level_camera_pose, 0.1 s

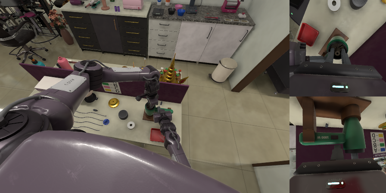R 98 737 384, -12 50 86, -99 0 -14, 0. L 38 715 400, -1 100 0, -38 0 93, 23. Base. Camera 883, 0 84 55, 100 0 0
R525684346488550586401500486000 L510679350499600500462500593023 B500500500

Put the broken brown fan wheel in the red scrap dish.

R524685346 L510679350499600500462500592000
